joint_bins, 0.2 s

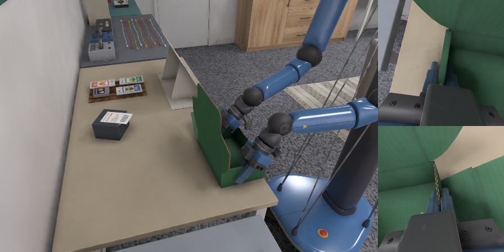R joints -19 9 70 -22 -35 30, 621 -73 834, 75 4 -67, 4 -100 -1, 7. L joints -10 8 77 -14 -52 16, 602 163 832, 58 9 -81, 4 -100 -8, 15. Torso joints 762. Base. Camera 903 724 1492, -19 -79 -58, -97 25 -1

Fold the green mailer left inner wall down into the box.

128 128 128 128 128 128 0 132 127 130 138 130 121 1 128 128 128 128
